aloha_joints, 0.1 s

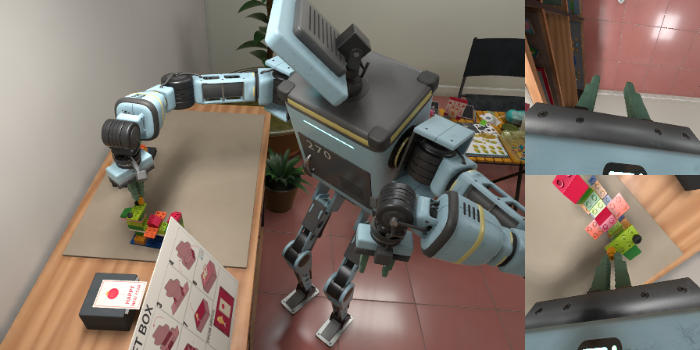R joints 113 41 -80 76 87 -100 120, 587 -302 175, 0 -1 -100, 100 9 0, 9. L joints 122 71 -81 134 105 -101 98, 340 301 203, 0 0 -100, -56 83 0, 40. Torso joints 444. Base. Camera 885 479 963, -52 -52 -68, -71 70 1
[2.121, 1.247, -1.412, 2.338, 1.829, -1.759, 1.710, 0.36, 1.969, 0.721, -1.394, 1.334, 1.526, -1.754, 2.089, 0.08, 0.444, 0.000, 0.000, 0.000]

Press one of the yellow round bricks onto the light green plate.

[2.120, 1.248, -1.413, 2.337, 1.829, -1.758, 1.709, 0.36, 1.976, 0.736, -1.427, 1.355, 1.541, -1.729, 2.097, 0.07, 0.445, 0.000, 0.000, 0.000]
